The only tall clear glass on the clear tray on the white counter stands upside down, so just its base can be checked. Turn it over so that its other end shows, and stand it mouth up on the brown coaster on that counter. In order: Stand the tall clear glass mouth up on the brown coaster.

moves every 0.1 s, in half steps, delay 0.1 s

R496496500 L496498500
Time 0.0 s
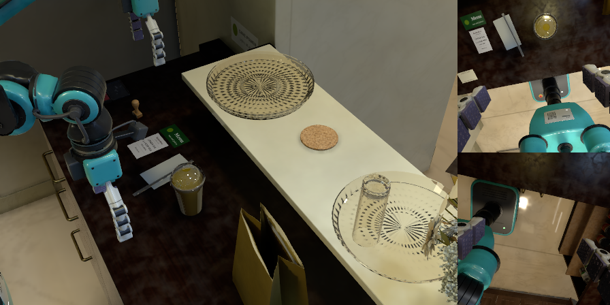C542 R444677408500600500549500413116e337625402 L447667523500600500549500413116e353640495

R506500501500500498500
R524504498502498496500
R552512499505498492500
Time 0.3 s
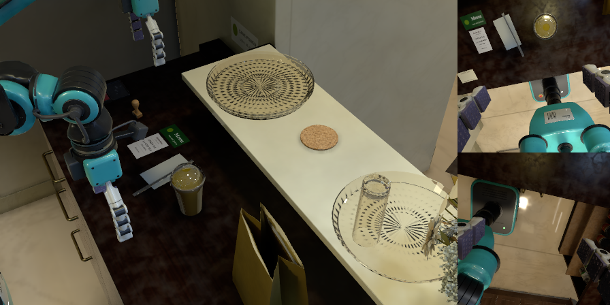C542 R444677408500600500549500413116e337625402 L447667523500600500549500413116e353639495

R585518498509496491500
R611526496511494487500
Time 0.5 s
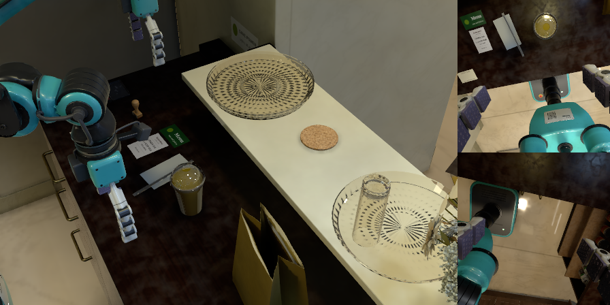C542 R447678408501600501550500413116e339625402 L447667523500600500549500413116e353639494

R631530496514492483500
R639532497514492481500
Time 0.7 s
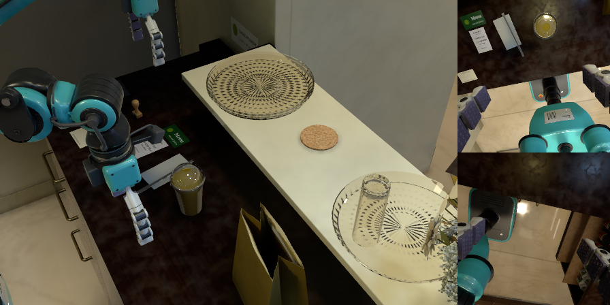C542 R455680408504600503551501414116e345624403 L447667523500600500549500413116e353639495

R643534497516492479500 L496496502
R645534500516492477500
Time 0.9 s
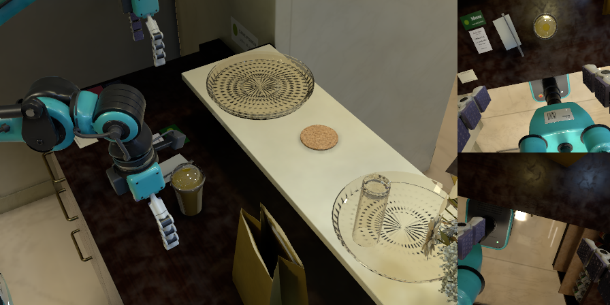C542 R465683407508599507553502415116e353624403 L448667523500600500549500413116e353639494

R645534500518492478500 L496496502
R646534502518492476500
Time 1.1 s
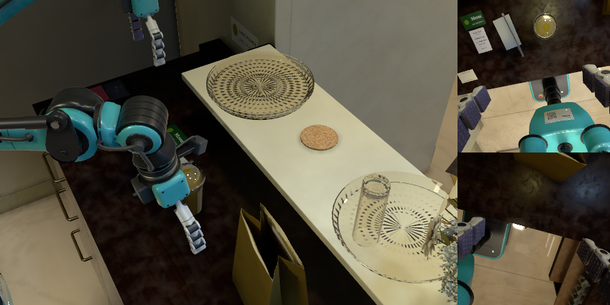C542 R476686407512599512554503416116e361625402 L447667523500600500549500413116e353639495

R646534504518492476500
R646534508519490474500
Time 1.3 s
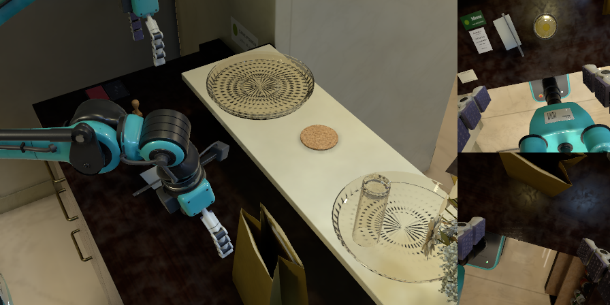C542 R487689407517597517557504418116e369626402 L448667523500600500549500413116e353639495

R646532510519490472500
R645532514521490470500
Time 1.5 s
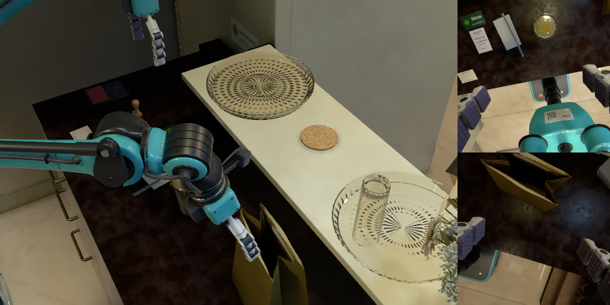C542 R499691407522595522559505419116e377629401 L448667523500600500549500413116e353639495

R645532516523488470500
R643534519525488468500
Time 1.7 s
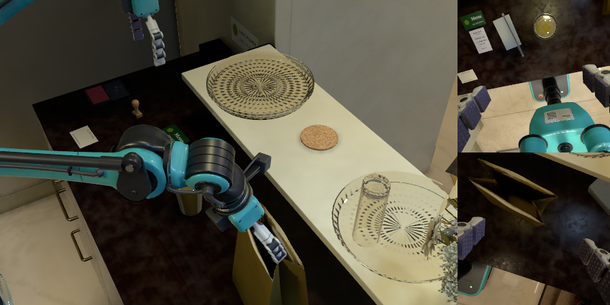C542 R510694408528592527561505421116e384632400 L448667523500600500549500413116e353639495

R642534525527486466500
R638532531528486462500
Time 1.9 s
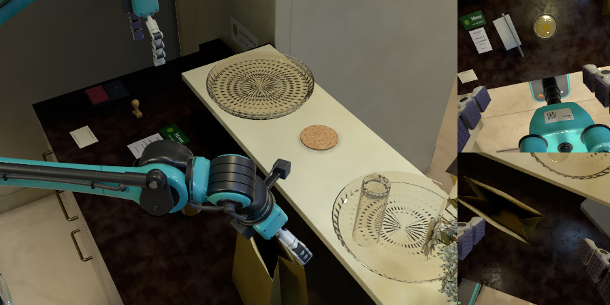C542 R521697410534588534564505424116e392636398 L447667523500600500549500413116e352639495

R631528536530486461500
R616524543532486461500
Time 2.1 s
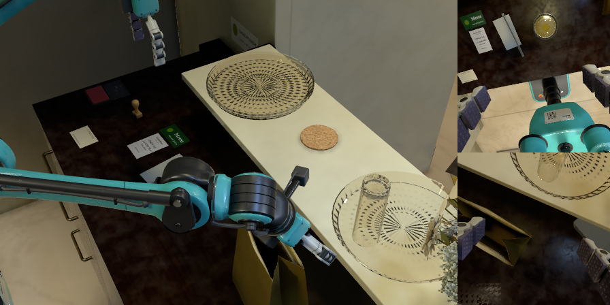C542 R532700412539582541568505426116e400641397 L448667523500600500549500413116e352639494

R600520546532486461500
R576514543527488464500
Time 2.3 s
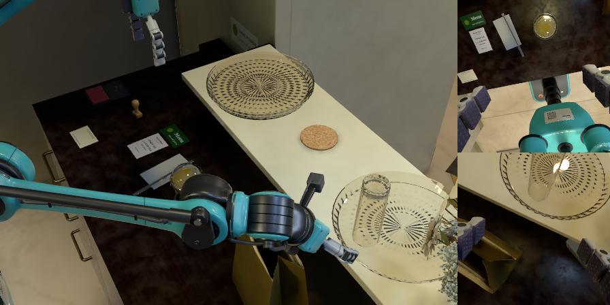C542 R542703414545574549571503429116e406646396 L448667523500600500549500413116e352639494

R553508537523490472500
R530502527514492479500
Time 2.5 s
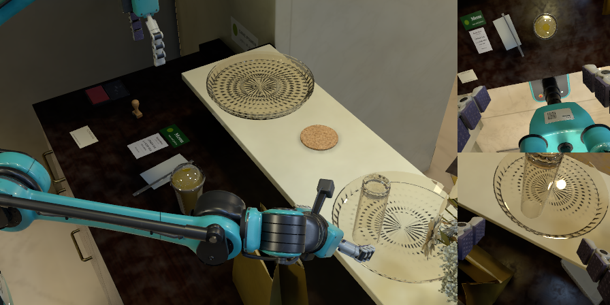C542 R549704418550566556574502432116e411650395 L448667523500600500549500413116e352639494

R512498517
hold
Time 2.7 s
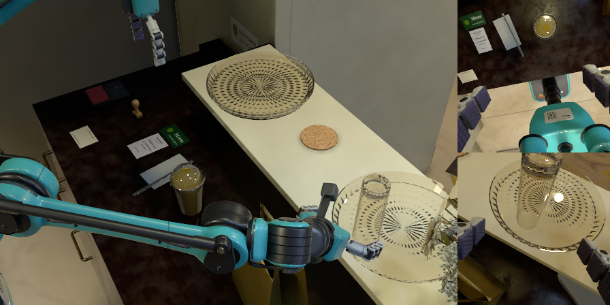C542 R552705420552560561575501434116e413652395 L448667523500600500549500413116e352639494

R498496504502500498500
hold
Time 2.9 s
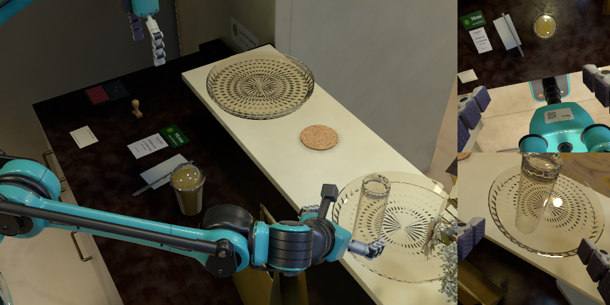C542 R553705421553558562576500435116e413653395 L447667523500600500549500413116e352639494

hold
hold
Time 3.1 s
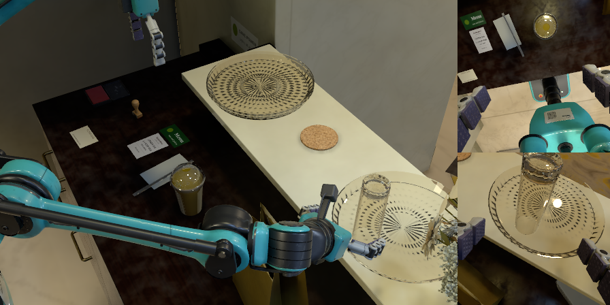C542 R553705421553558562576500435116e413653395 L447667523500600500549500413116e352639494

hold
R496494502
R494492503
hold
